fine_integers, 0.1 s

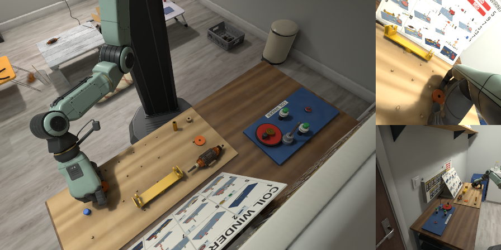R 645 -227 11, 0 0 -100, 98 21 0, 26, tips 22 25 129, 22 87 131, 8 52 89, -13 49 80. Base. Camera 902 35 673, -54 9 -84, 23 97 -5
64500,-22733,1056,-19759,-24381,7,2554,2198,2512,12899,2246,8709,13060,824,5241,8944,-1342,4853,7982,0,0,0

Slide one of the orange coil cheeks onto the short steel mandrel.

64516,-22727,897,-19779,-24398,1,2487,2199,2609,12895,2246,8617,13063,823,5308,8948,-1341,4852,8036,9,2,0
